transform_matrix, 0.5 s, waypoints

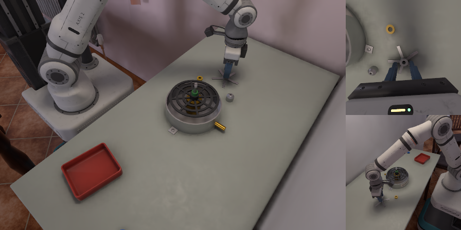R 441 418 40, 0 0 -100, -48 88 0, 33. Camera 719 -205 604, -40 47 -79, 75 66 1
matrix: -0.878 -0.478 0.001 0.441 -0.478 0.878 0.002 0.418 -0.002 0.001 -1.000 0.040; gripper: 0.033

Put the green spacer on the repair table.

matrix: -0.879 -0.478 0.004 0.445 -0.478 0.879 -0.003 0.333 -0.002 -0.005 -1.000 0.134
